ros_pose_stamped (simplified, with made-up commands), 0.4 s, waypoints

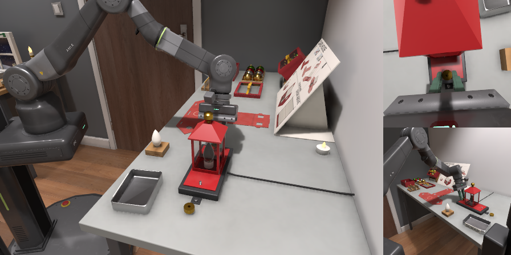R 659 -262 44, -13 -29 -95, -90 44 -1, 24. Base. Camera 521 -906 451, 9 88 -47, 99 -12 -4
pose: {position: {x: 0.6593, y: -0.2620, z: 0.0442}, orientation: {x: 0.523, y: -0.838, z: 0.089, w: 0.131}}
gripper: {position: 0.0240}
base: {forward: 0.0000, left: 0.0000, turn_left: 0.000}

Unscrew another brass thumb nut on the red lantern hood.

pose: {position: {x: 0.6592, y: -0.2619, z: 0.0436}, orientation: {x: 0.850, y: -0.503, z: 0.017, w: 0.156}}
gripper: {position: 0.0185}
